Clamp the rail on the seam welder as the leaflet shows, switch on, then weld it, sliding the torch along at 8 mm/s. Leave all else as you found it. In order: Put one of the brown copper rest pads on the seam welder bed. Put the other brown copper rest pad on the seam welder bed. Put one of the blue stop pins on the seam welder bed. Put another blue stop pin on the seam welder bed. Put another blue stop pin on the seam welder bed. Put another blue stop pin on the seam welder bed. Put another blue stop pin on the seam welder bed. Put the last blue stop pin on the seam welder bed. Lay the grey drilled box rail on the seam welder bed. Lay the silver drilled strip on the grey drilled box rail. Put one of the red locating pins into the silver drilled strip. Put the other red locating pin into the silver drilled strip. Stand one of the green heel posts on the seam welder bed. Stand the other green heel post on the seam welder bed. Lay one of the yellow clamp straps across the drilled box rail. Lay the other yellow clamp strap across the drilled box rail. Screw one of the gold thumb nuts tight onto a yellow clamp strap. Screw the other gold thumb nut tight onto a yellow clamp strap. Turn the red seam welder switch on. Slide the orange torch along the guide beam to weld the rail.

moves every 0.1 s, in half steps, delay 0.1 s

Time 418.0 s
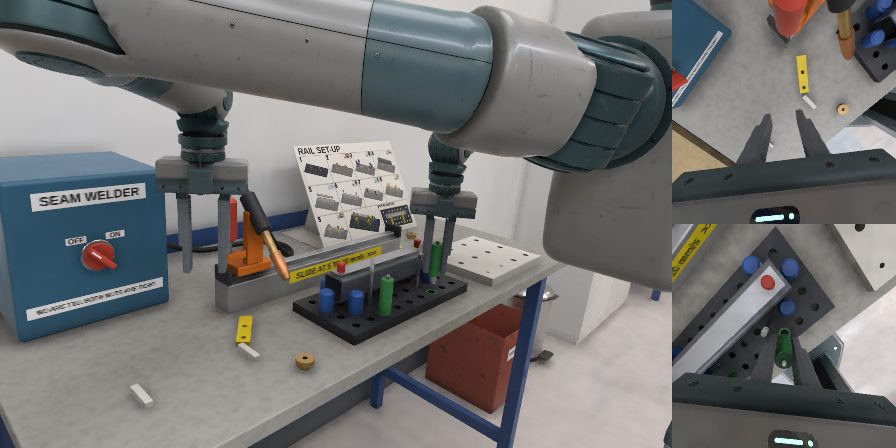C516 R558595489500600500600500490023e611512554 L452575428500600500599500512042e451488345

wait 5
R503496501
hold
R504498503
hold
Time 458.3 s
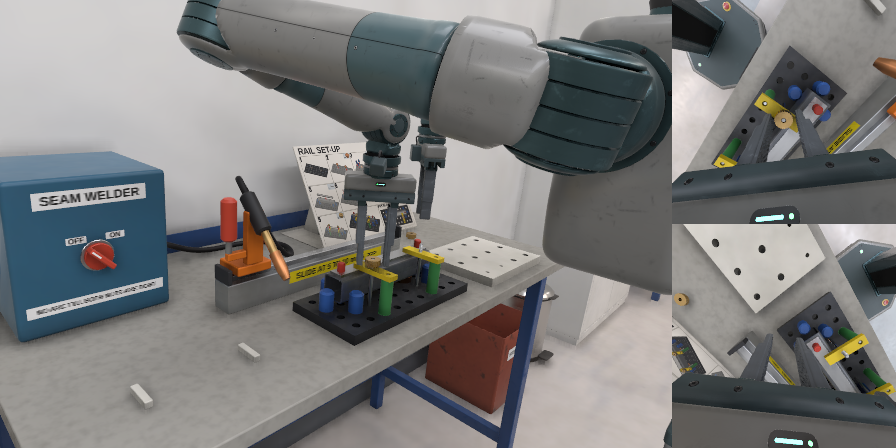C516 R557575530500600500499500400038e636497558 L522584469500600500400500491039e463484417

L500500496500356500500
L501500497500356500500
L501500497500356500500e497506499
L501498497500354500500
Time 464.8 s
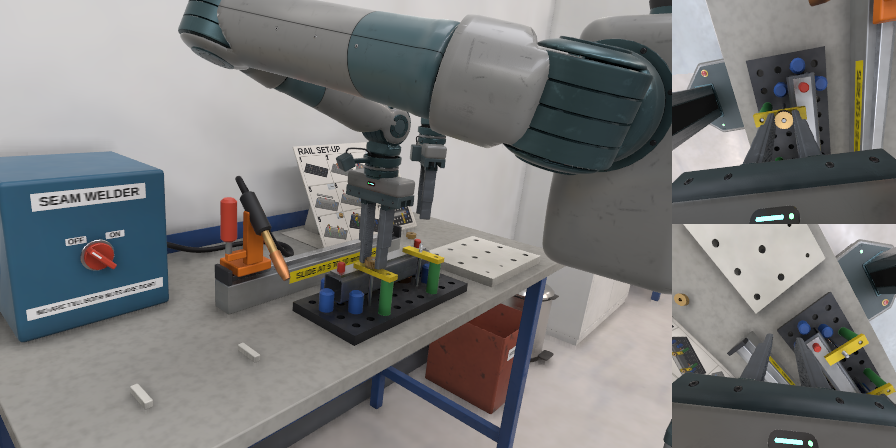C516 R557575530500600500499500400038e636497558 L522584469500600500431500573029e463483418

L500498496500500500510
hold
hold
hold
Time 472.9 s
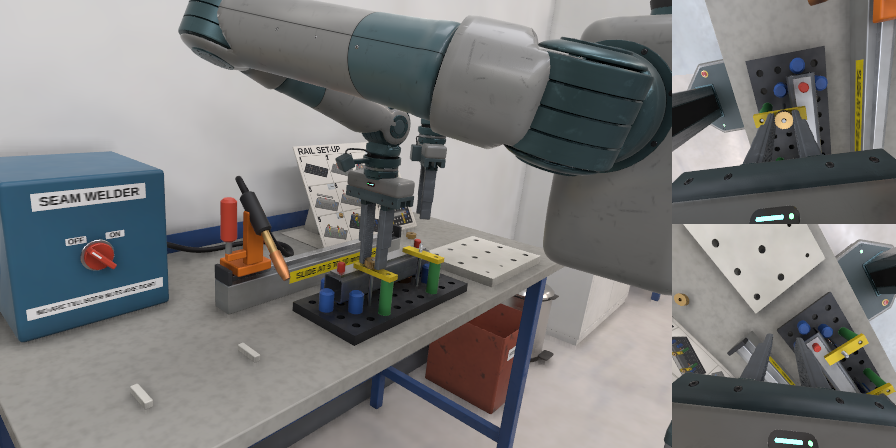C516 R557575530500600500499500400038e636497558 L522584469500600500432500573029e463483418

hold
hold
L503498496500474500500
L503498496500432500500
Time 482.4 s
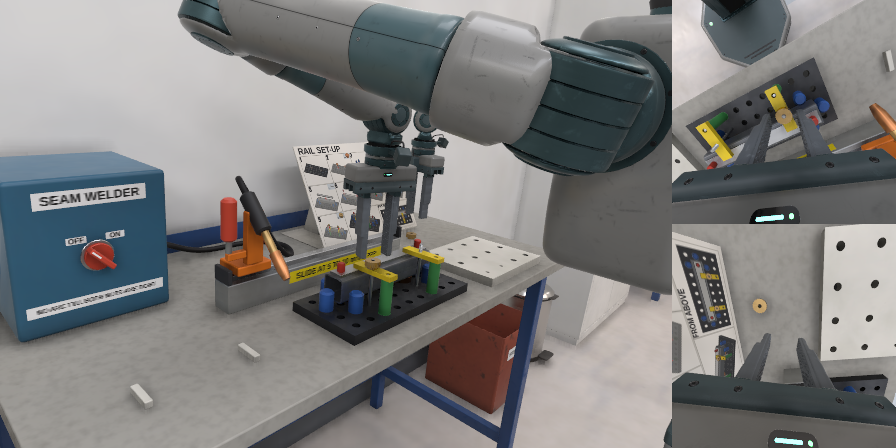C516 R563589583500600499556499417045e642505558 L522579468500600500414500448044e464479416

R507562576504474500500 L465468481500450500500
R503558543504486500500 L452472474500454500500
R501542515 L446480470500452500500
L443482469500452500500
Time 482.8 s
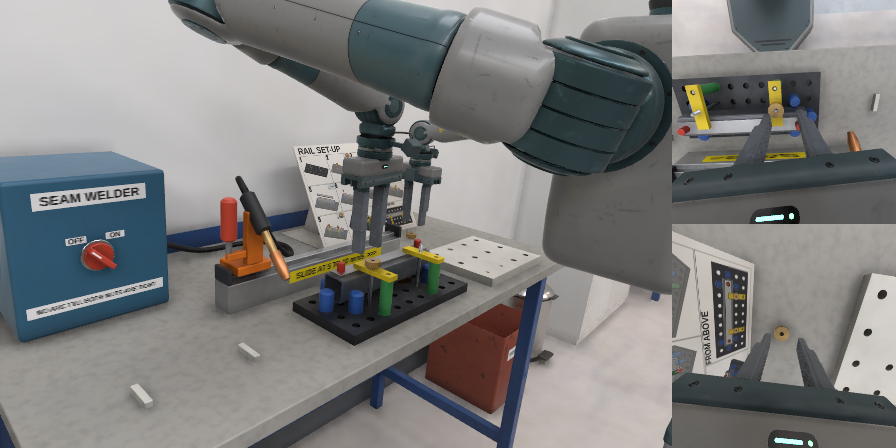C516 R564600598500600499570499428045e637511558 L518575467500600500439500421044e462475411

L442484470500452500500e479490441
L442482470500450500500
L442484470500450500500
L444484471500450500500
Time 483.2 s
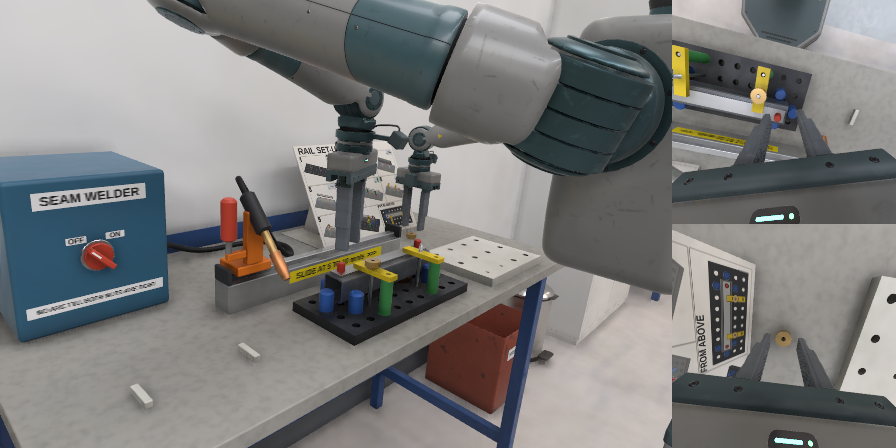C516 R564603599500600500570500429045e636512558 L507572461500600500466500406044e457473398

L444488471498450501500
L450494475498452501500
L462512480500466500500
R501498497 L476526487e494514487
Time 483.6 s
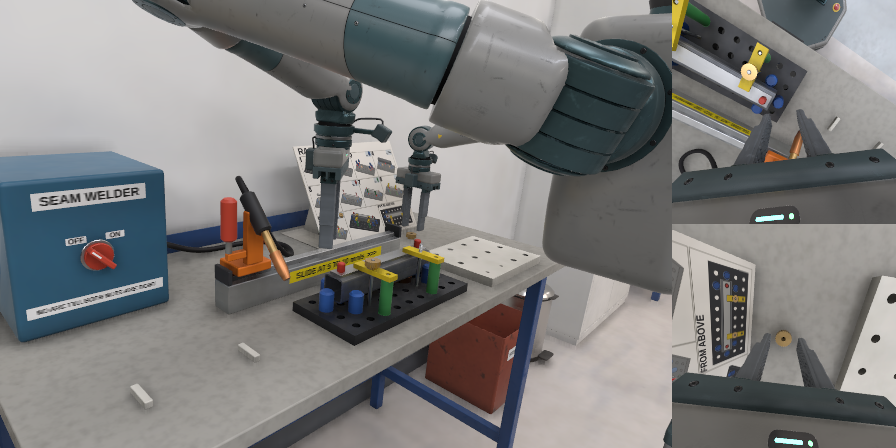C516 R564603599500600500570500429045e636512558 L499571457500600500491500400044e455473391

L489526492501494502500e496516500
L496516495e501506506
hold
hold
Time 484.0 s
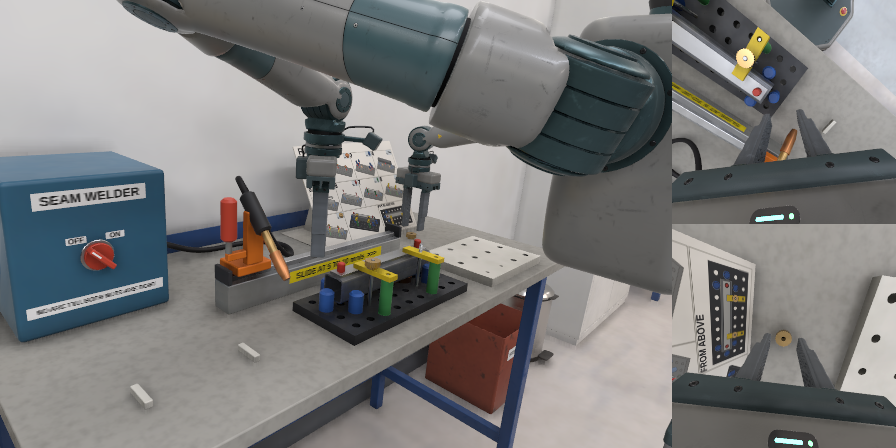C516 R564603599500600500570500429045e636512558 L496575456500600500499500400044e454475389

L501498497500500500500
hold
R499506498
R498520496
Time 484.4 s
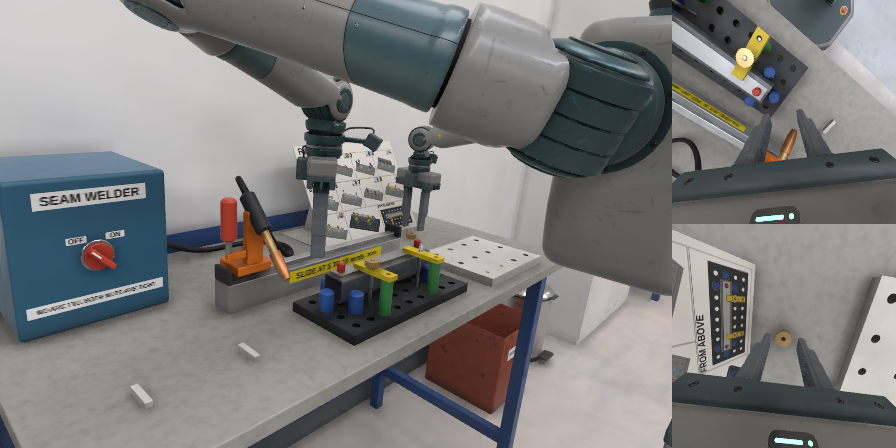C516 R564603599500600500570500429045e636513558 L496575456500600500499500400044e454475389

R498534496
R498540496
R501532497
R501518497
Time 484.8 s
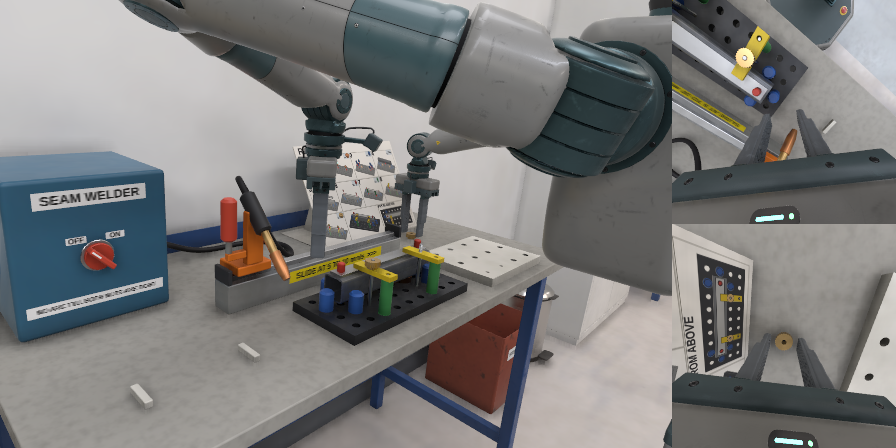C516 R564609599500600500570500429045e634516557 L496575456500600500499500400044e454475389

hold
R501500497
hold
hold
R501498497500500500460
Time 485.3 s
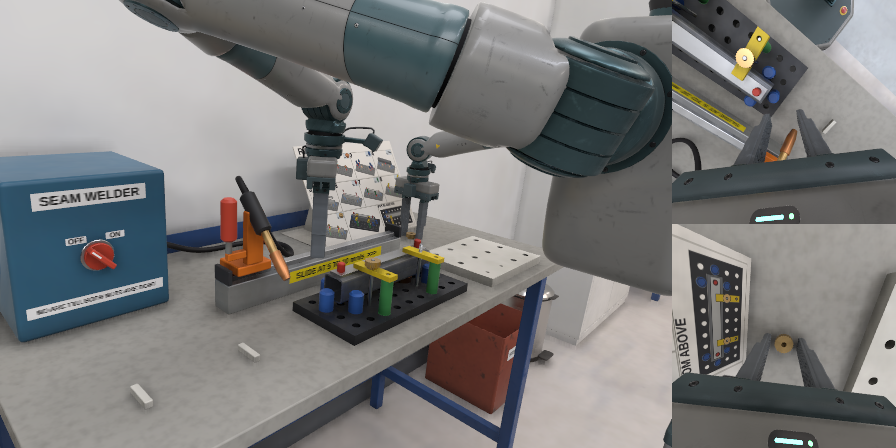C516 R564610599500600500570500429045e634517557 L496575456500600500499500400044e454475389

R501498497500500500460
R501496497500500500460
hold
R501488497
R501474497
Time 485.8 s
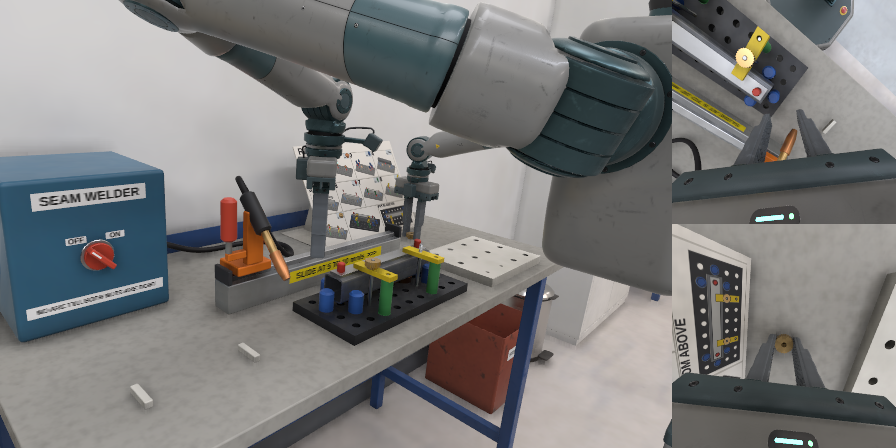C516 R564610599500600500570500429029e634517557 L496575456500600500499500400044e454475389

R501452497
R501430497
R499420489500496500500
R499422479500488500500
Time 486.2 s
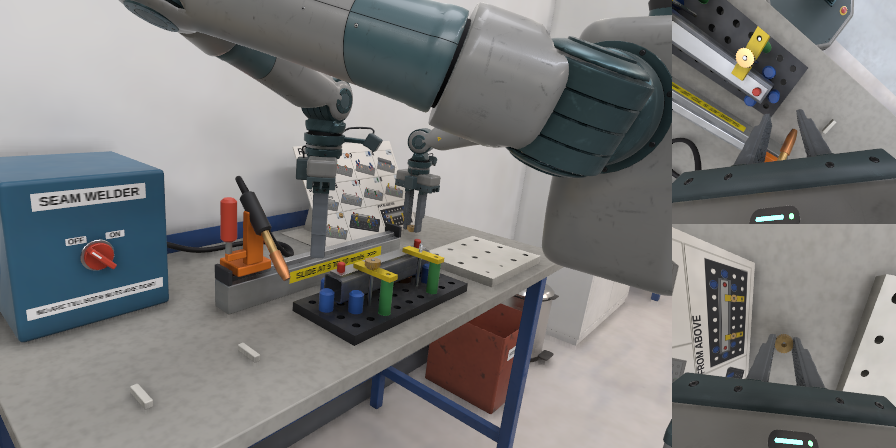C516 R564601599500600500570500429029e637512558 L496575456500600500499500400044e454475389

R495436462500478500500e508464503
R494452445500466500500
R492464433500458500500
R493474424499452498500
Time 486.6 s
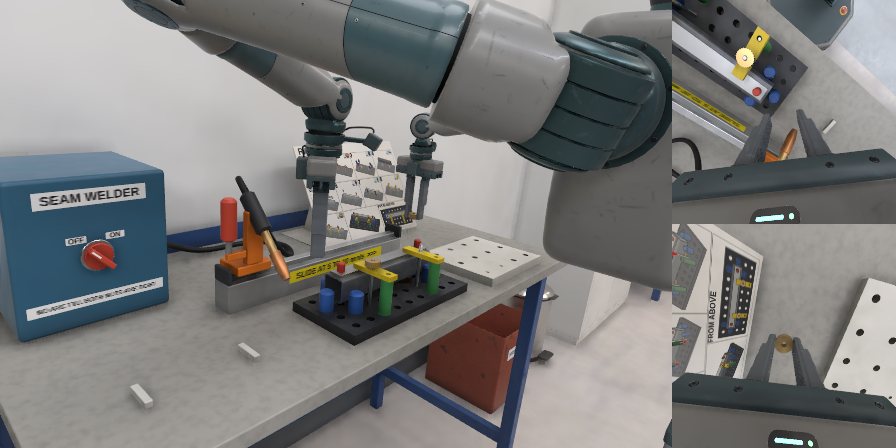C516 R563593593500600501579501439029e639507558 L496575456500600500499500400044e454474389

R492478422497452499500
R491478420497450499500
R491478420498450501500
R491478420500450500500
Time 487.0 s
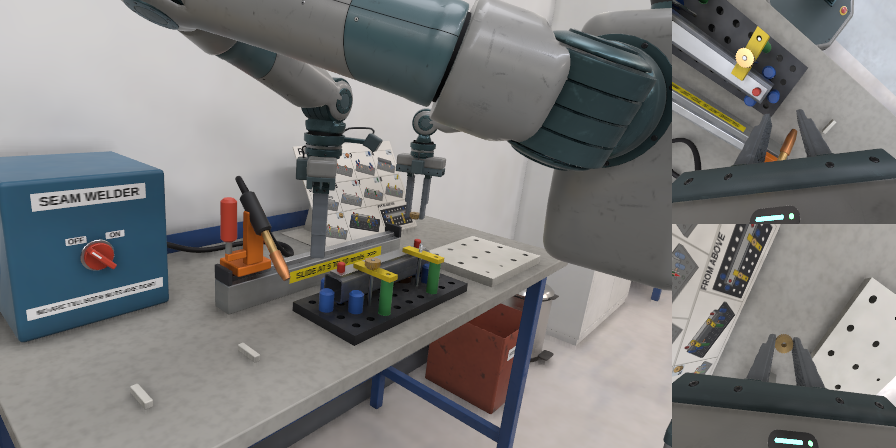C516 R562589580500600500593500463029e642505558 L496575456500600500499500400044e454474390

R491478420500452500500
R491478420499452498500
R491478420497452499500
R489478421498450501500
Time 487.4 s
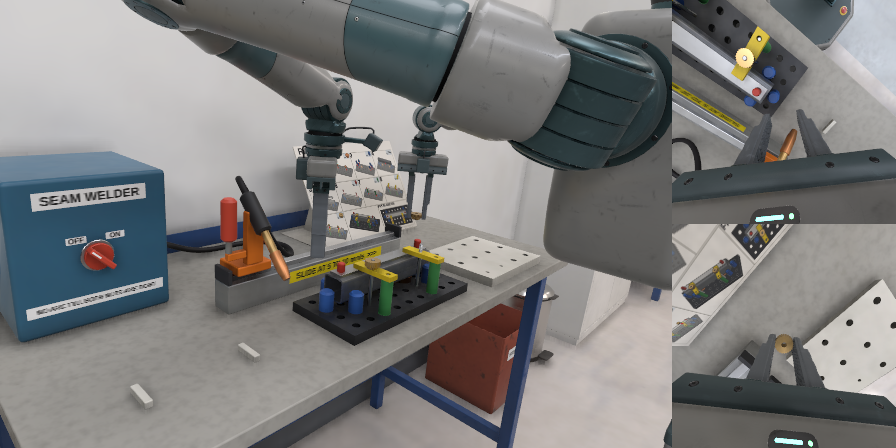C516 R560586568500600501600500490029e644504558 L496575456500600500499500400044e454474390

R491478420498450501500
R491478420500450500500e483486501
R491478420500452500500
R491478420500452500500
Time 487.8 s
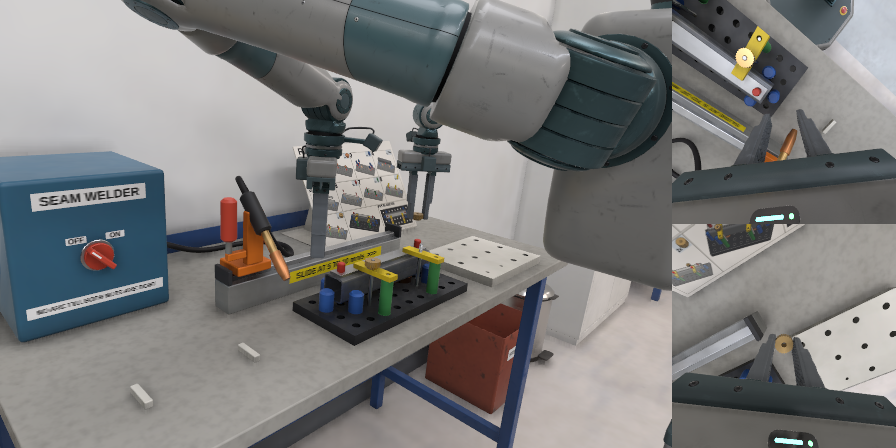C516 R558583555500600500598500519029e643502558 L496575456500600500499500400044e454474390

R491478420499452498500
R491478420499450498500
R491478420499450498500
R491480420500450500500
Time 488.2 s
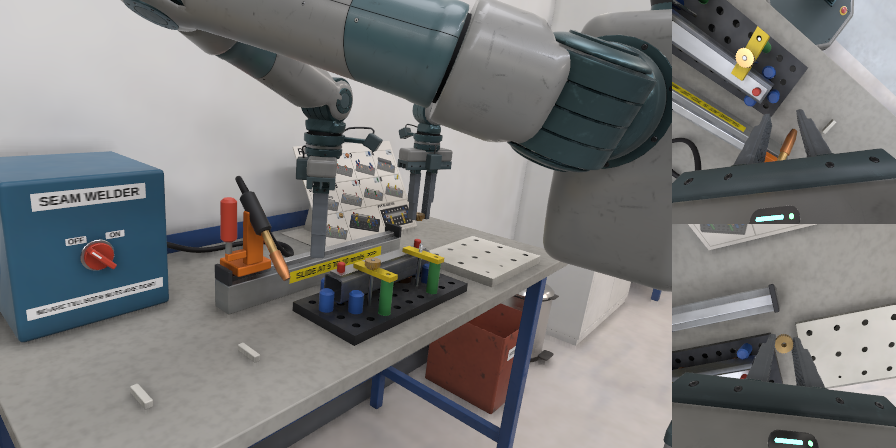C516 R557580542500600500589500545029e640500558 L496575456500600500499500400044e454474390

R491480420498452501500
R492480422498452501500e461486496
R492478422500452500500
R492478422500450500500
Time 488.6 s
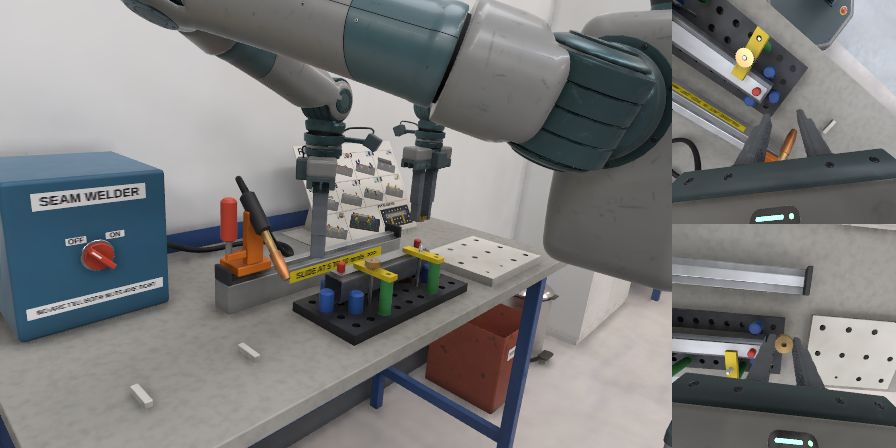C516 R555576528500600500571500571029e634498558 L496575456500600500499500400044e454474389

R492478422500450500500
R491478420499450498500
R491478420499450498500
R491478420500450500500
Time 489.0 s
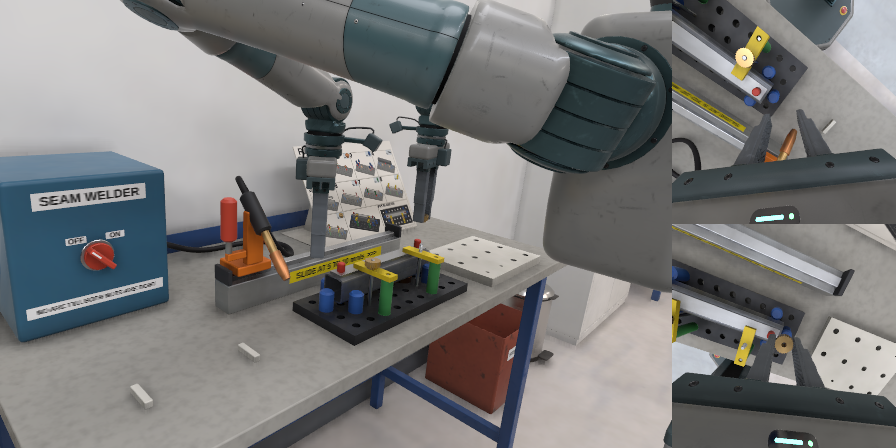C516 R554573517500600500551500586029e628496557 L496575456500600500499500400044e454474389

R492480422498452501500
R492480422498452501500
R493490428500454500500
R495502438500460500500e450500488
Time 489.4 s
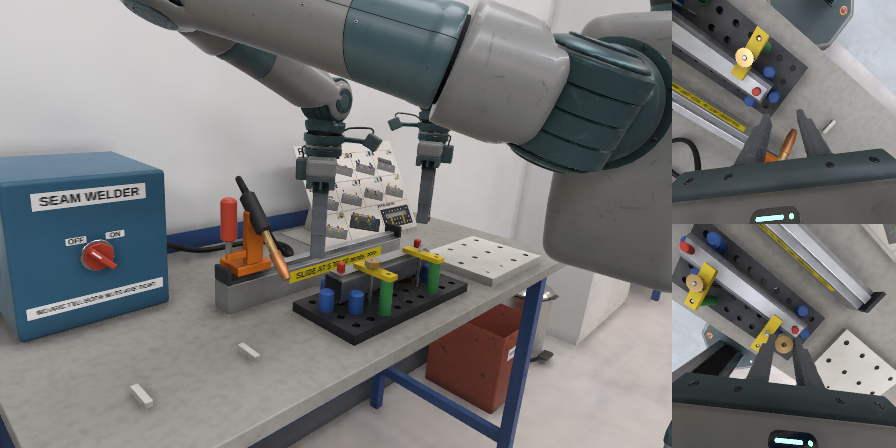C516 R552570504500600500525500597029e620495556 L496575456500600500499500400044e454474389

R496522453500470500500e460508490
R497540470
R499542485
R501530493
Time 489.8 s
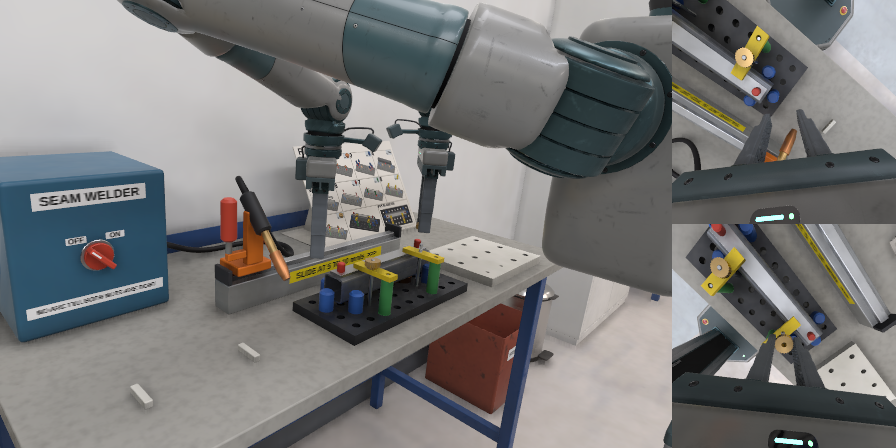C516 R551575496500600500508500600029e612497554 L496575456500600500499500400044e454475389

hold
hold
hold
hold
R502508499
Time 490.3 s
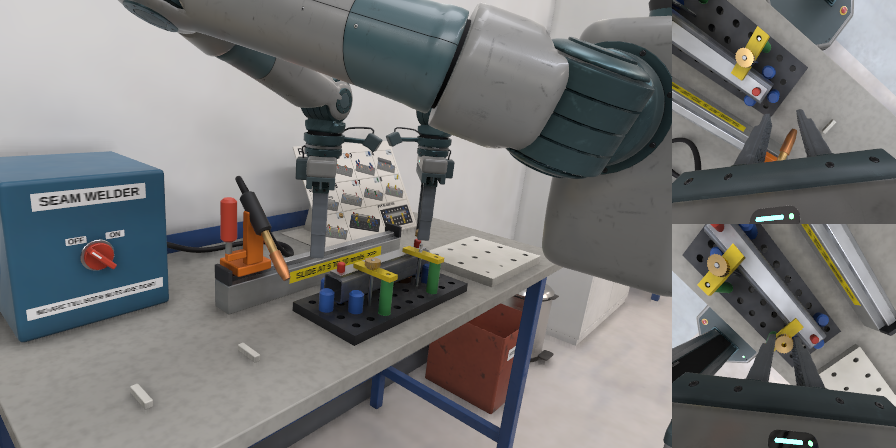C516 R551577496500600500508500600029e612498554 L496575456500600500499500400044e454475389

R503518501
R503522501
R503522501
R502522499
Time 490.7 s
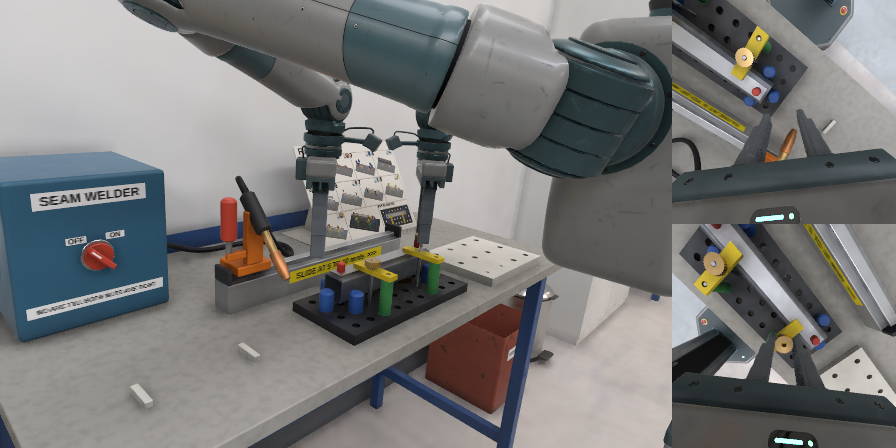C516 R551580497500600500509500600029e612500554 L496575456500600500499500400044e454475389

R501524497
R501518497
hold
hold
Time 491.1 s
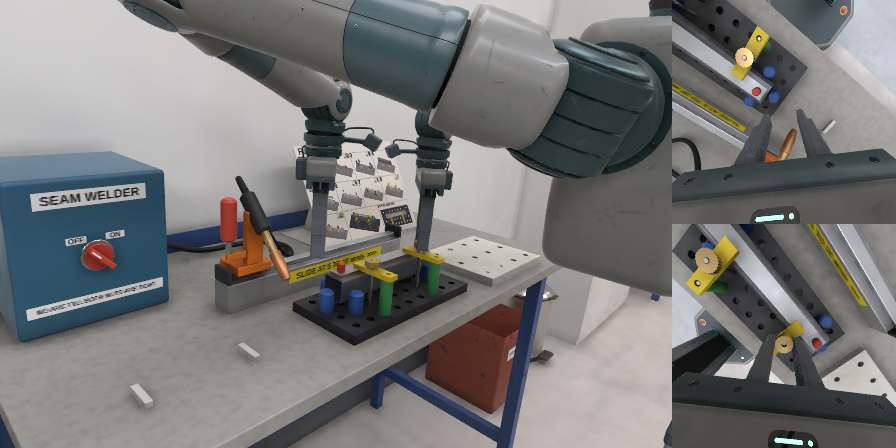C516 R551584497500600500509500600029e612502554 L496575456500600500499500400044e454475389

hold
R502502499500544500500
R502502499500588500500
R502502499500624500500
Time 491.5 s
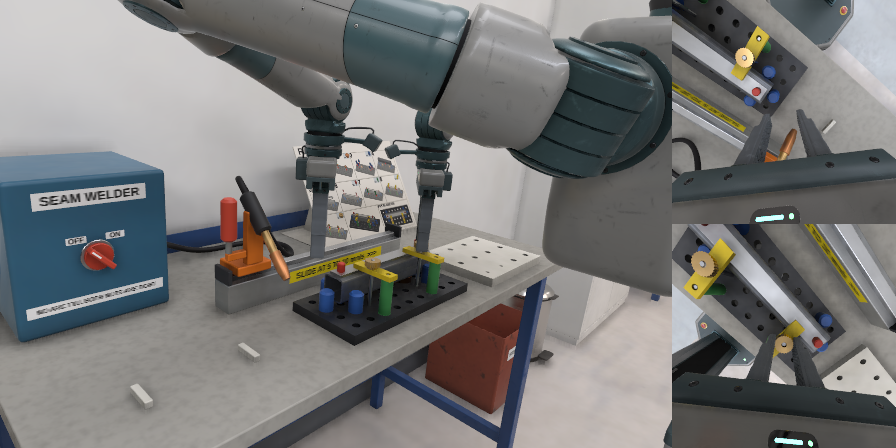C516 R551584497500600500519500598029e612503554 L496575456500600500499500400044e454475389

R502502499500634500500e503516501
R502502499500638500500
R502502499500640500500
R502502499500640500500e503512501
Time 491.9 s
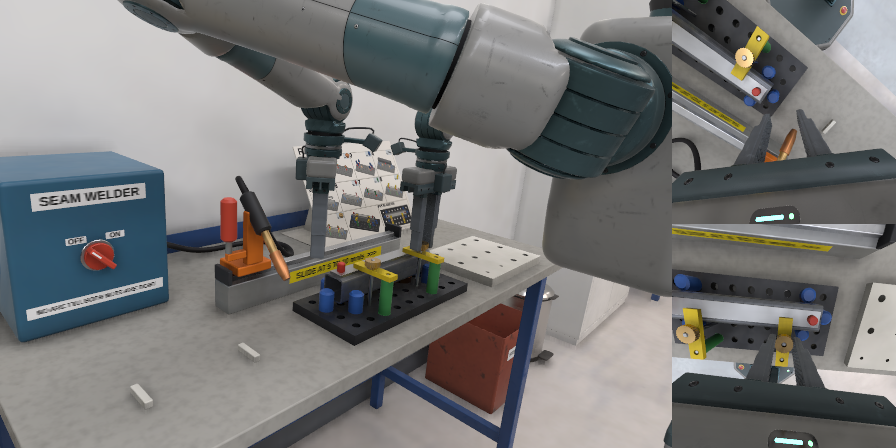C516 R551584497500600500581500559029e612505554 L496575456500600500499500400044e454475389

R502502499500640500500
R502502499500640500500
R502502499500640500500
R502502499500640500500e505518502
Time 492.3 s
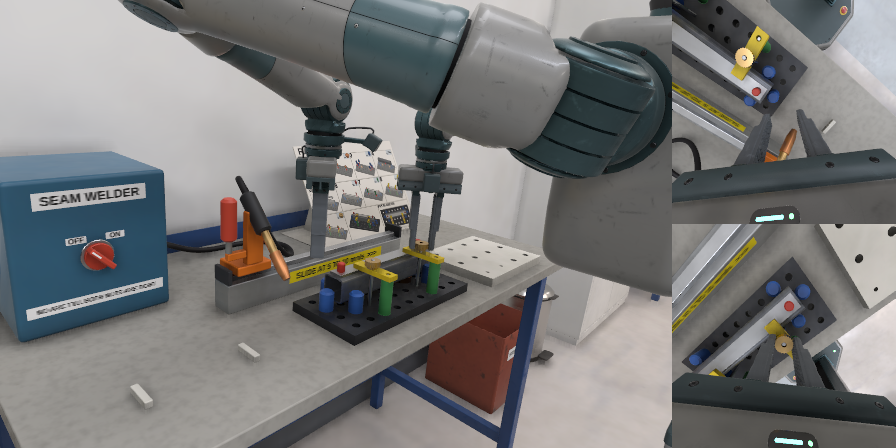C516 R551584497500600500597500474029e612508554 L496575456500600500499500400044e454475389

R502502499500640500500
R502502499500642500500
R502502499500642500500e502518499
R502502499500640500500
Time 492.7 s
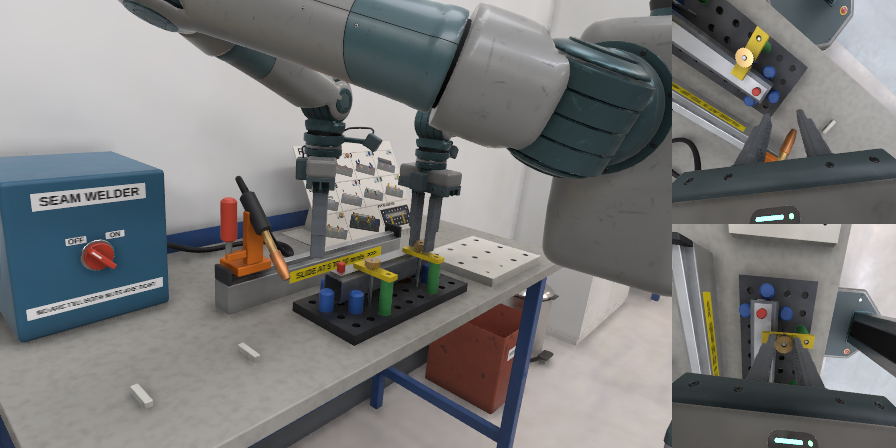C516 R551584497500600500549500413029e613510554 L496575456500600500499500400044e454475389

R502502499500640500500
R502502499500640500500e502516499
R502502499500640500500
R502502499500640500500
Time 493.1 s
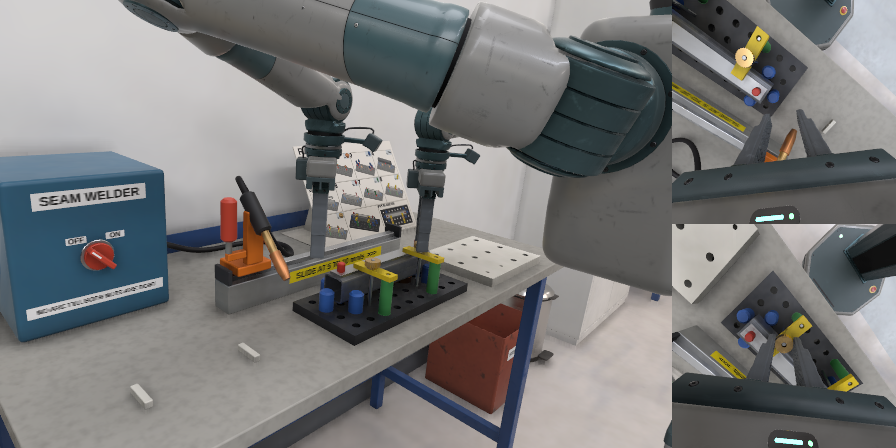C516 R551584497500600500482500402029e613512554 L496575456500600500499500400044e454475389

R502502499500640500500e502516499
R502502499500640500500
R502502499500640500500
R501502497500642500500
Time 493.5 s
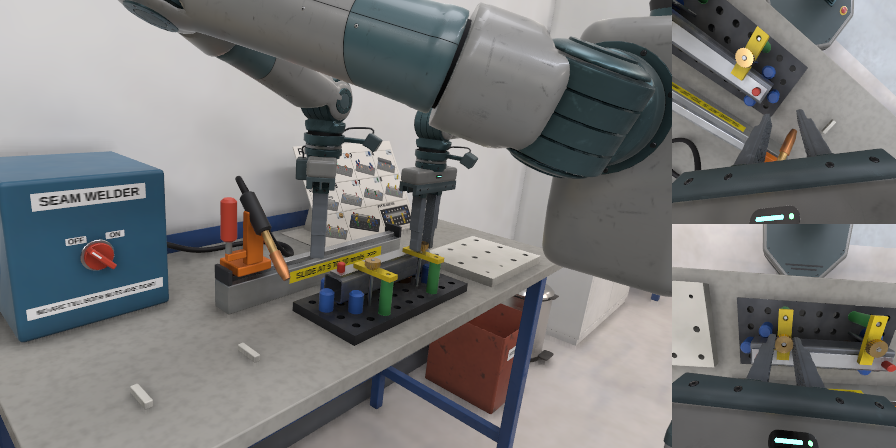C516 R551584497500600500417500444029e613514554 L496575456500600500499500400044e454475389

R501502497500642500500e504520500
R501502497500640500500
R501502497500632500500
R501502497500596500500
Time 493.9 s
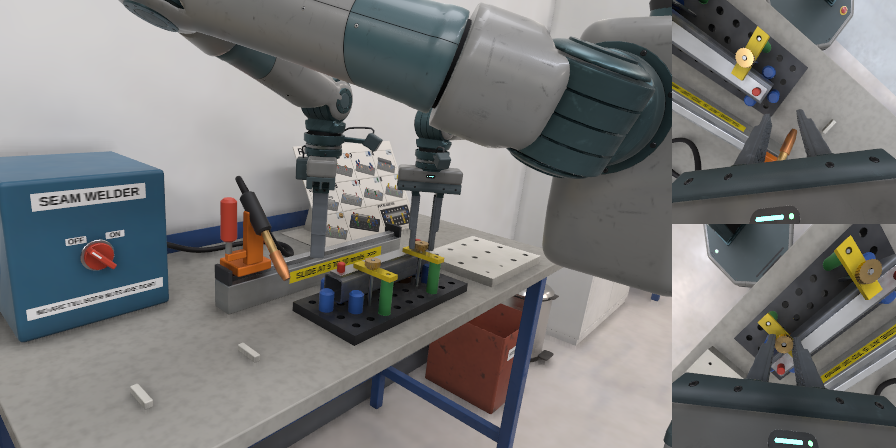C516 R551584497500600500404500529029e613518554 L496575456500600500499500400044e454475389

R501502497500554500500
hold
hold
hold
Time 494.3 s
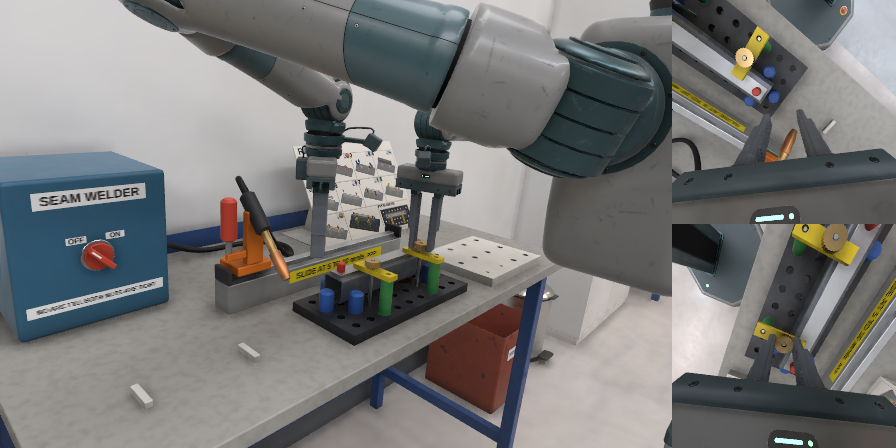C516 R551584497500600500413500550029e613519553 L496575456500600500499500400044e454475389

hold
R501500497501500502510
R501496497501492502500
R502494499500454500500e502486504
R502494499500410500500
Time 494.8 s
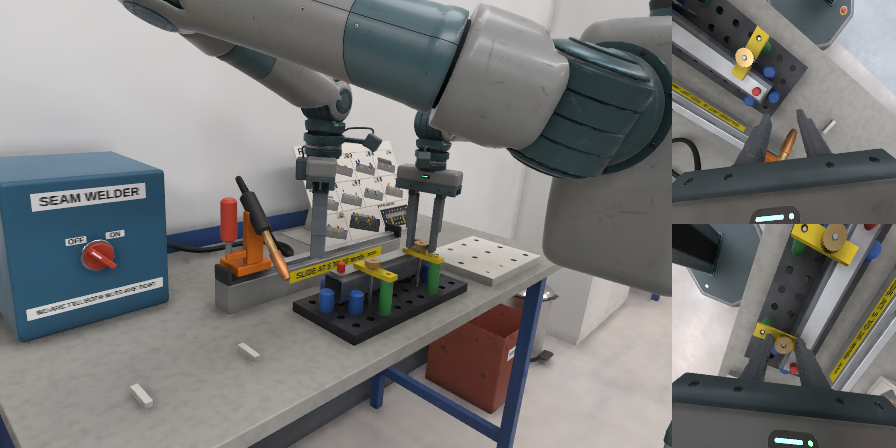C516 R551584497500600500413500549039e613519553 L496575456500600500499500400044e454475389

R502496499500376500500
R502498499500362500500
R502498499500358500500e499482503
R502498499500356500500
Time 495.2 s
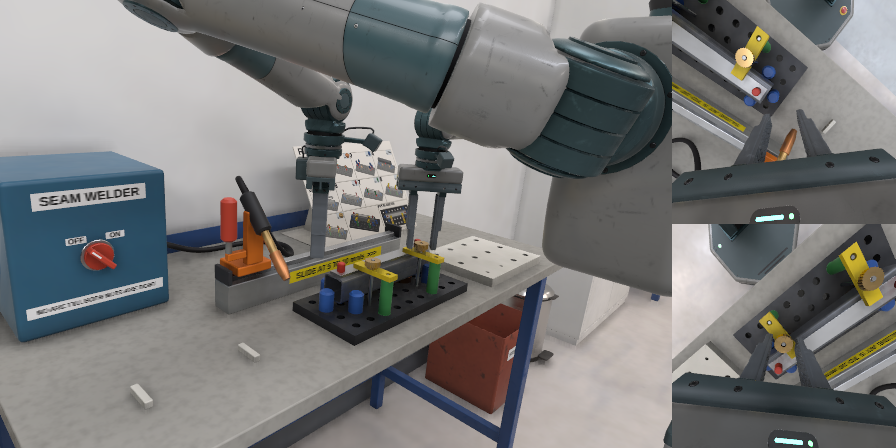C516 R551584497500600500400500493039e613517554 L496575456500600500499500400044e454475389

R501498497501356502500
R501498497500356500500
R504498498500356500500e501486502
R502498499500356500500
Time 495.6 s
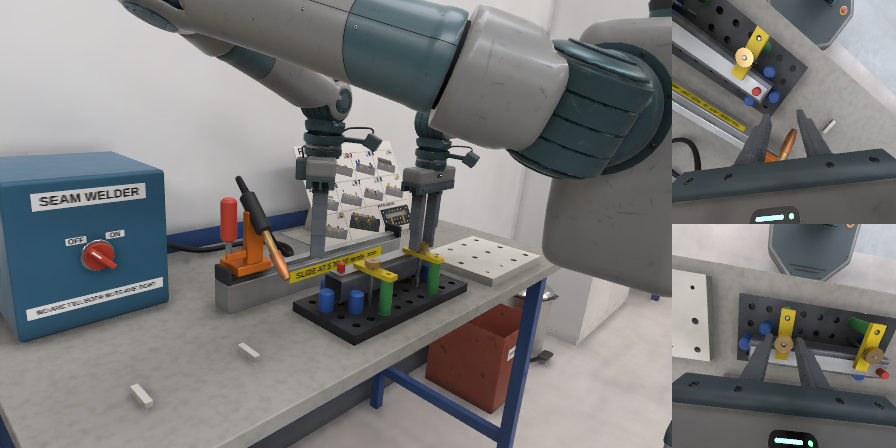C516 R551584497500600500437500422039e613514554 L496575456500600500499500400044e454475389

R502498499500356500500
R501500497500356500500e496484500
R501498497500356500500
R502498499500356500500
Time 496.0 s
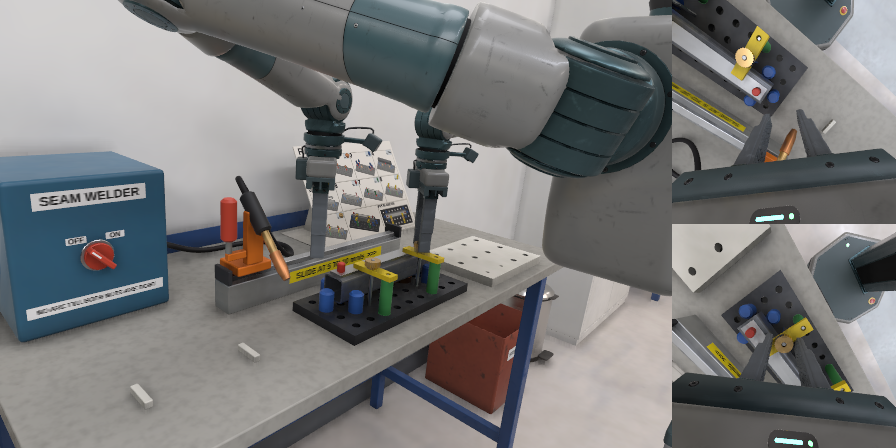C516 R551584497500600500514500401039e613511554 L496575456500600500499500400044e454475389

R502498499500356500500
R502498499500356500500e501486502
R502498499500356500500
R502498499500356500500
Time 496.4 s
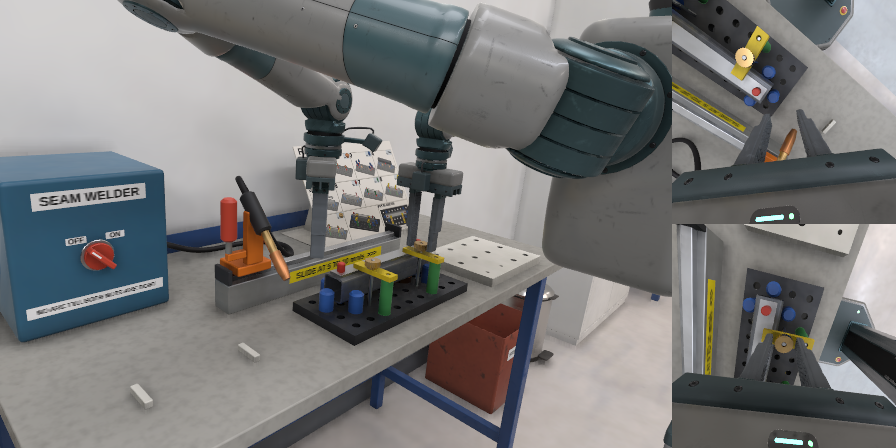C516 R551584497500600500582500443039e612509554 L496575456500600500499500400044e454475389

R502500499500356500500e497486499
R501498497500356500500
R501498497500356500500
R504498498500356500500
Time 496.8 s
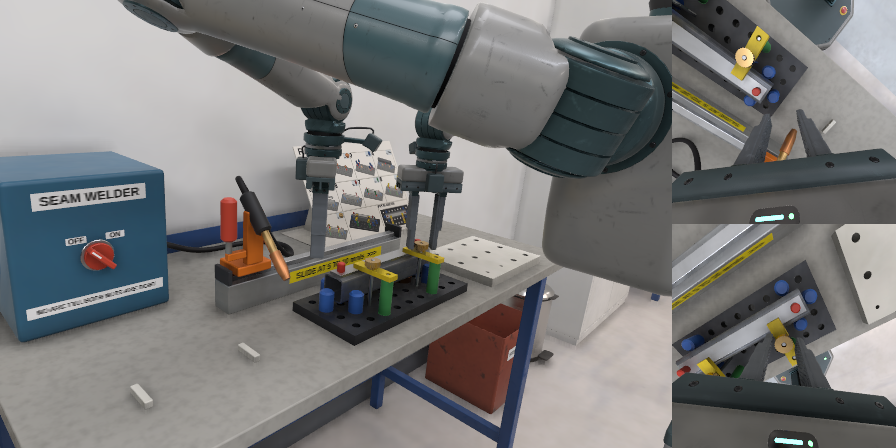C516 R551584497500600500598500522039e612507554 L496575456500600500499500400044e454475389

R502500499500356500500e497488499
R502498499500356500500
R502498499500356500500
R502498499502356499500
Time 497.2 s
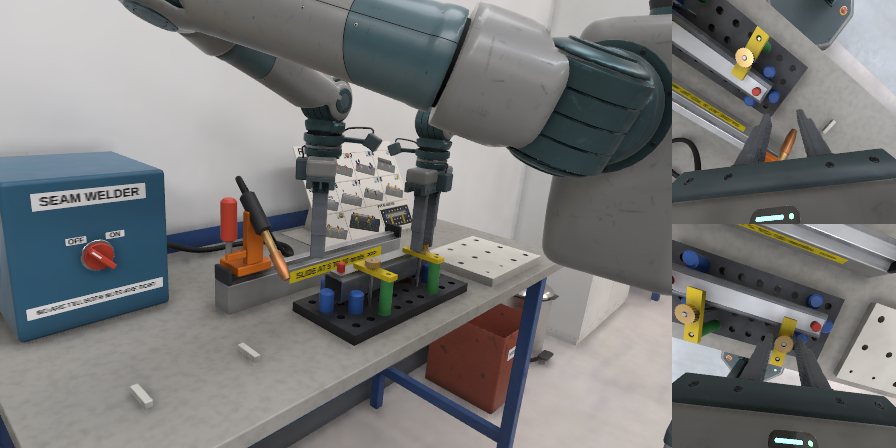C516 R551584497500600500551501586039e612504554 L496575456500600500499500400044e454475389

R502498499503356501500e496488500
R501498497501362502500
R501498497500400500500
hold
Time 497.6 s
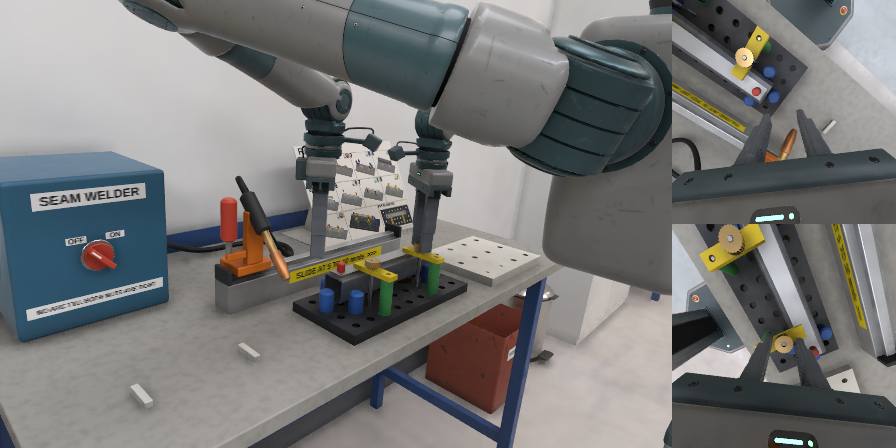C516 R551584497500600500472500596039e612503554 L496575456500600500499500400044e454475389

hold
R502498499500496500500
hold
hold
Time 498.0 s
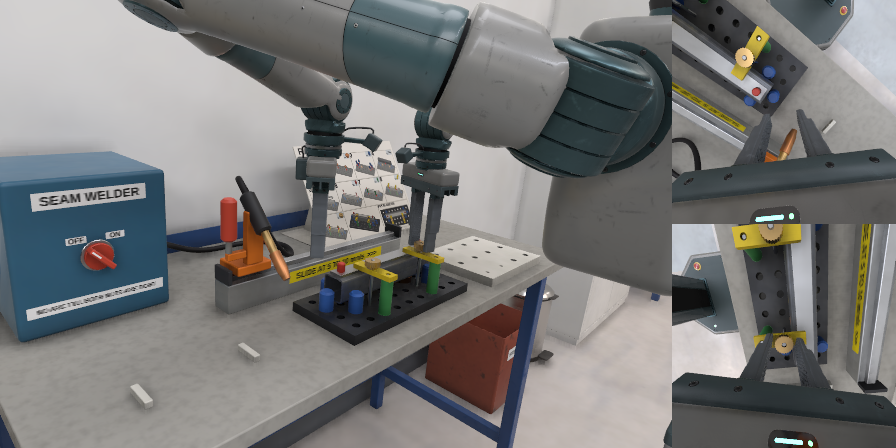C516 R551584497500600500450500586039e611502554 L496575456500600500499500400044e454475389

hold
R502500499500500500461
hold
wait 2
R502500499500524500500
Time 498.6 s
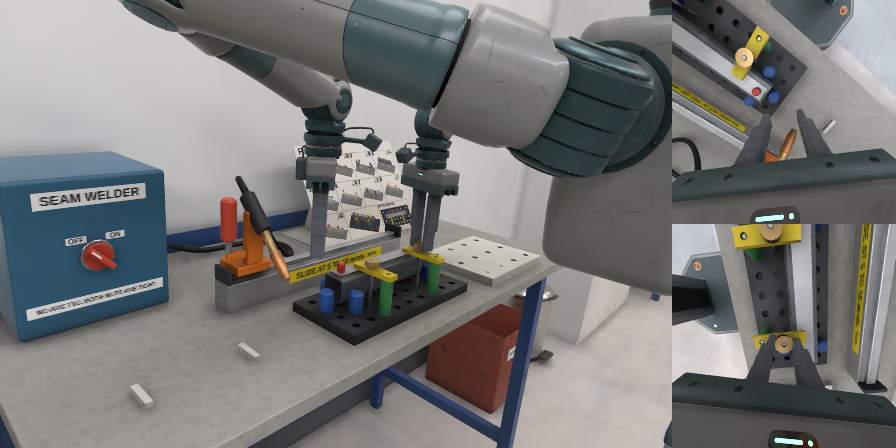C516 R551584497500600500450500586029e612502554 L496575456500600500499500400044e454475389

R502500499500568500500e500504500
R502500499500610500500
R502500499500634500500
R504500498500642500500
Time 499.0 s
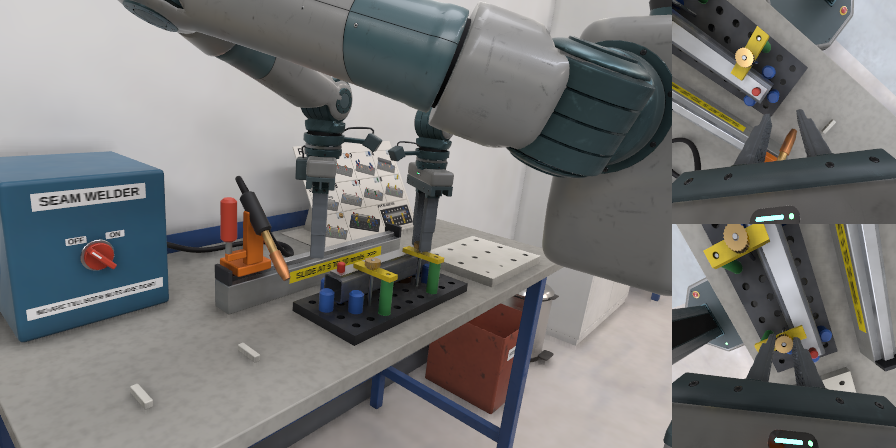C516 R551584497500600500487500599029e612503554 L496575456500600500499500400044e454475389

R504500498500644500500e503512501
R504500498500644500500
R504500498500644500500
R504500498500644500500
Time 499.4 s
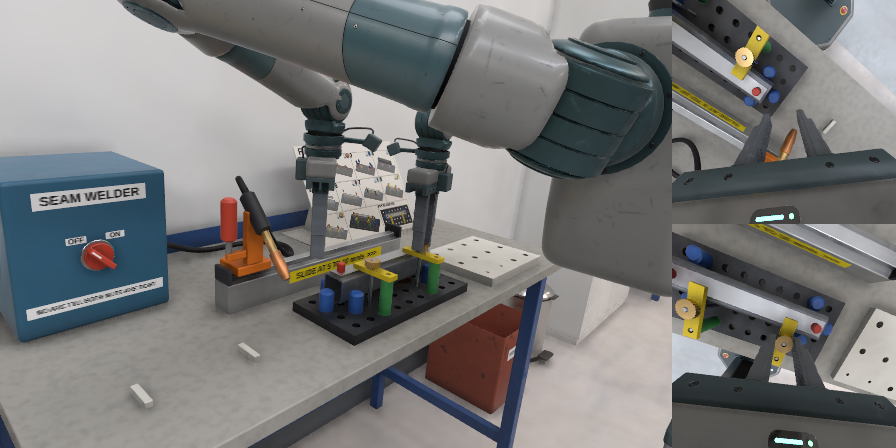C516 R551584497500600500571500571029e612505554 L496575456500600500499500400044e454475389

R504500498500644500500e503514501
R502500499500646500500
R502500499500646500500
R502500499500646500500e503514501
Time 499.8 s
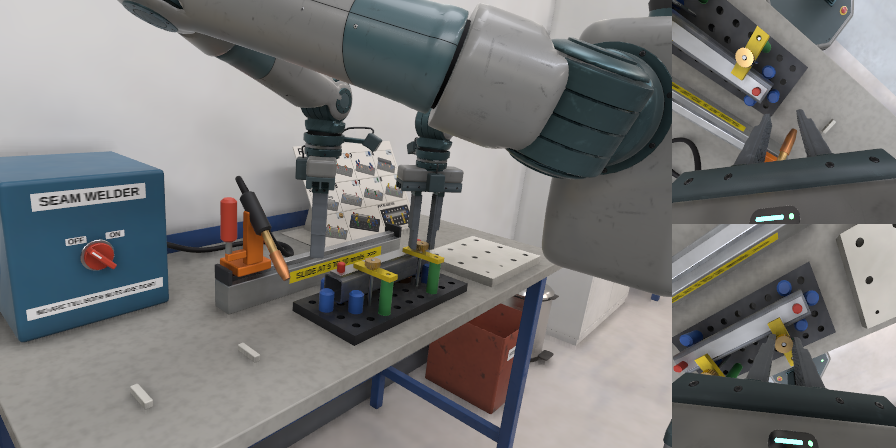C516 R551584497500600500600500506029e612507554 L496575456500600500499500400044e454475389

R502500499500644500500
R502500499500644500500
R502500499500644500500e503512501
R502500499498644501500
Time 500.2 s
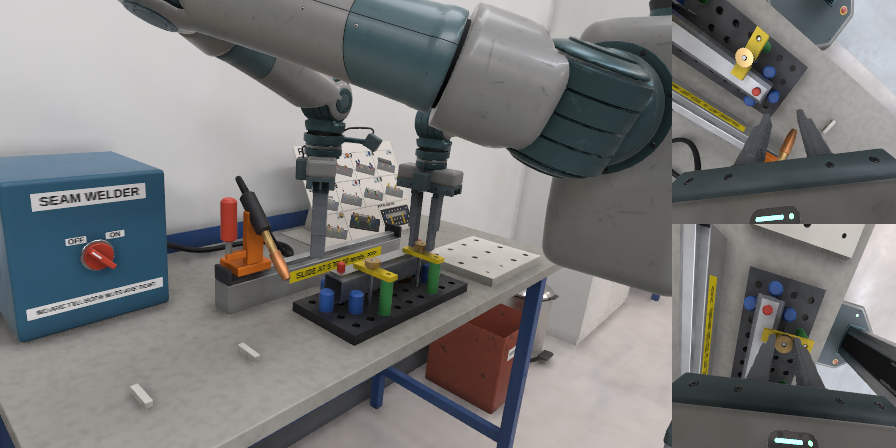C516 R551584497500600500572500431029e613509554 L496575456500600500499500400044e454475389

R502500499498644501500
R502500499500644500500
R502500499500646500500
R502500499500646500500e502516499
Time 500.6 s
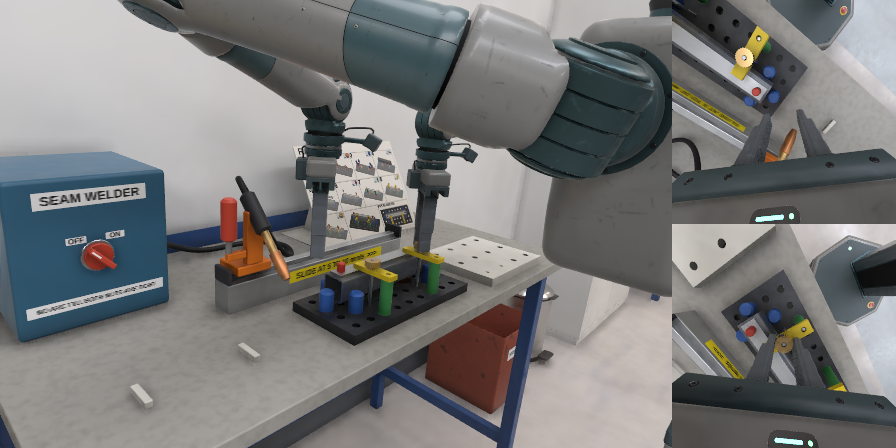C516 R551584497500600500499500400029e613512554 L496575456500600500499500400044e454475389

R502500499500646500500
R502500499500644500500
R502500499500644500500e502516499
R502500499500644500500
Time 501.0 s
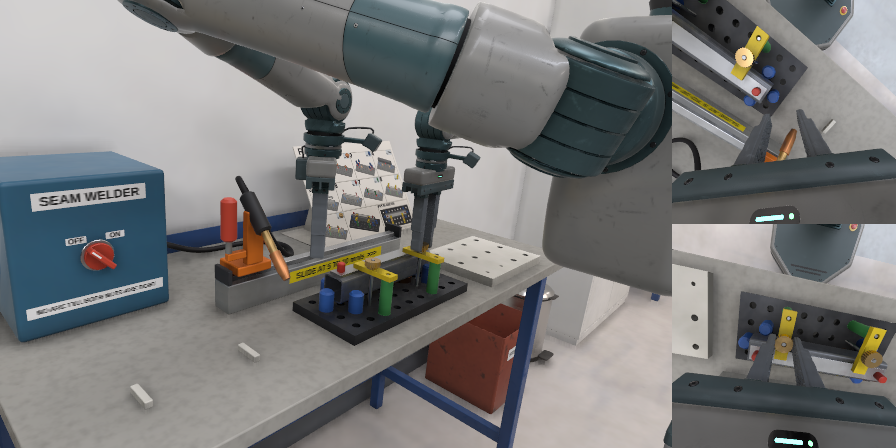C516 R551584497500600500425500434029e613514554 L496575456500600500499500400044e454475389

R502500499500644500500
R502500499500644500500e502516499
R502500499500644500500
R502500499500620500500
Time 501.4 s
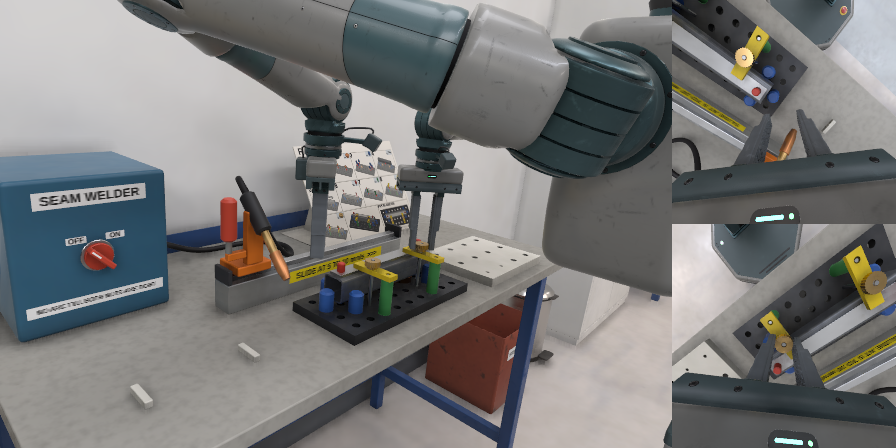C516 R551584497500600500400500509029e613517554 L496575456500600500499500400044e454475389

R502500499500576500500
hold
hold
hold
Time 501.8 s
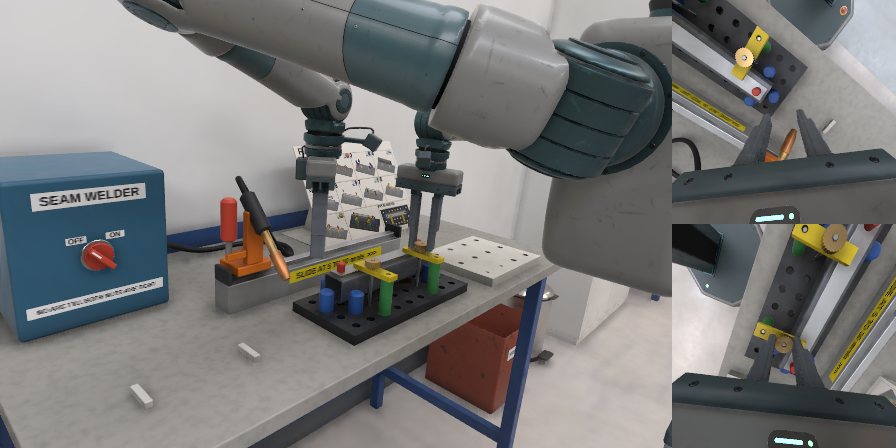C516 R551584497500600500414500550029e613519553 L496575456500600500499500400044e454475389

R502500499500502500500
hold
hold
R502500499500500500510
hold
